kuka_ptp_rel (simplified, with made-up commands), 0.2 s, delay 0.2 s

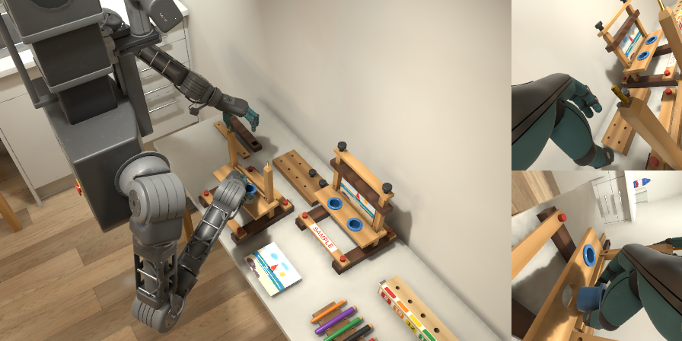R joints -21 12 -25 130 21 -58 -78, 372 -37 154, 64 0 -77, 0 100 0, 20, tips 15 23 124, 15 71 125, 6 44 68, -10 41 60. L joints 83 66 -109 128 -154 33 -126, 471 146 240, 24 -10 -97, -74 63 -24, 56, tips 15 -11 124, 24 -82 125, 6 -82 125, -10 -41 66. Torso joints 559. Base. Camera -114 -946 1366, 34 59 -73, 85 -53 -3

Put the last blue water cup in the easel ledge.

R: PTP_REL {A1 0.27, A2 0.34, A3 -0.20, A4 -0.38, A5 0.09, A6 0.43, A7 0.28}
R: GRIP(4.8)
L: PTP_REL {A1 0.07, A2 -0.01, A3 0.00, A4 -0.03, A5 0.09, A6 -0.02, A7 -0.06}
L: GRIP(56.7)
